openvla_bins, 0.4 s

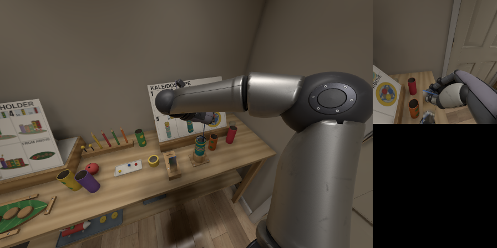R 76 -26 495, 18 14 97, 96 21 -20, 0, tips 12 34 105, 20 44 105, 5 46 105, -9 37 47. Base. Head -19 39. Camera 578, 0 -77 -64

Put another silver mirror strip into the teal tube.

135 130 128 128 128 128 0 128 128 128 128 128 128 128 128 128 128 128 128 128 128 128 128 128
